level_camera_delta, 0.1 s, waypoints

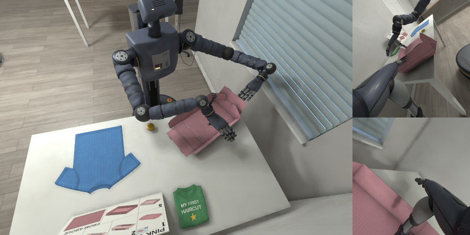R 294 814 425, 22 96 -19, 74 -29 -61, 96, tips 21 -31 114, 25 132 109, 4 135 116, -16 131 110, -36 120 90. L 508 831 716, -19 97 -17, 71 26 65, 96, tips 16 31 114, 25 -138 103, 4 -144 111, -17 -139 104, -37 -122 87. Base. Camera 1677, 4 85 53, 100 -5 0

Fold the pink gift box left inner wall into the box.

R465493537508500509499t501499500i500502498m500515489r500504497l499503497 L500500500t499500499i500500500m500500500r500500500l500500500 B500500500
